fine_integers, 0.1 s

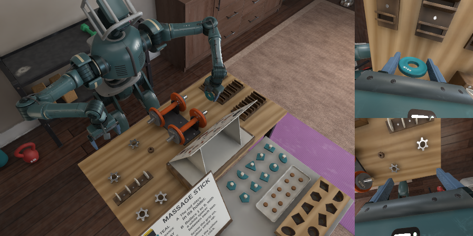R 390 -335 248, -2 -1 -100, 0 -100 1, 110. L 428 311 77, -19 0 -98, 98 -1 -19, 67. Base. Camera 1085 -508 1216, -46 39 -79, 67 74 -3
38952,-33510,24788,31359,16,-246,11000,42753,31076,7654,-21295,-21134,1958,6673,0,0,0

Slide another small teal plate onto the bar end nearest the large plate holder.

38944,-33524,24793,31371,18,-243,11000,46850,26115,7592,-21688,-21567,1278,5679,-14,14,0
